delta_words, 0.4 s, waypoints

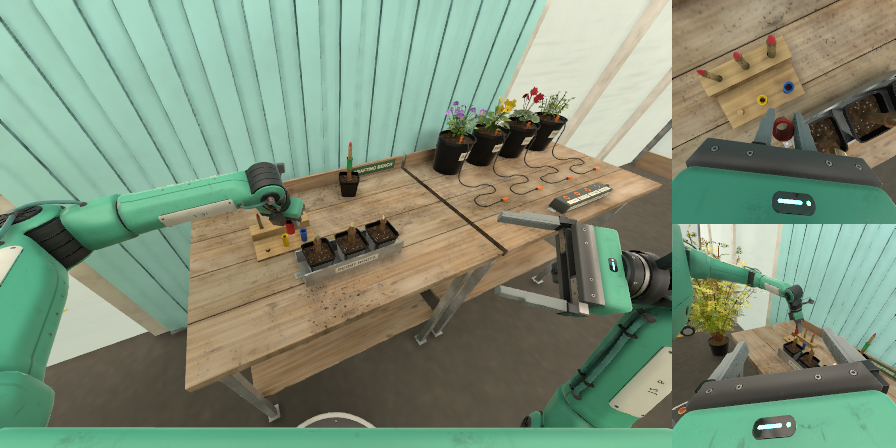R 258 271 221, -94 7 35, 30 -37 88, 110. L -134 471 500, 8 91 40, 98 0 -22, 27. Camera 623, 0 69 72, 100 0 0

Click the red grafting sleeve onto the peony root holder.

R right 1 L right 145 up 63 near 28 cw 14 close 26
